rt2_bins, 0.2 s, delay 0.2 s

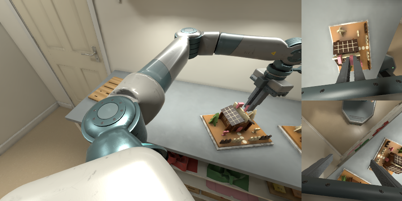R 601 -25 300, 0 0 -100, 0 100 0, 128. L 660 288 182, -1 0 -100, -27 -96 0, 11. Base. Head 69 43. Camera 87 79 600, 26 68 -68, 93 -36 0

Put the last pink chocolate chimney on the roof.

0 128 128 128 128 128 128 0 128 128 128 128 128 128 241 128 128 128 128 128
